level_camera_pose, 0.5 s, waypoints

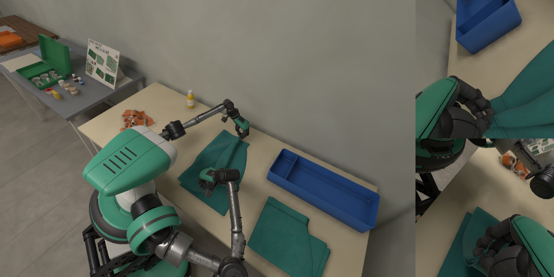R 3 857 477, -1 100 0, -74 0 67, 0, tips 13 49 120, 26 54 123, 3 59 126, -12 53 122, -28 54 109. L 211 897 846, 0 100 0, -90 0 44, 0, tips 15 -49 120, 23 -58 126, 5 -57 125, -12 -51 122, -27 -54 109. Base. Camera 1761, 1 74 68, 100 -1 0
R501714369499600500426500567000t500500500i500500500m500500500r500500500l500500500 L553724461500600500410500544000t500500500i500500500m500500500r500500500l500500500 B500500500

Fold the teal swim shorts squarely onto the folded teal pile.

R508723363500600500424500565000t507531479i494484491m501485493 L555729459500600500412500547000t505470480i496525488m500512494l500499500
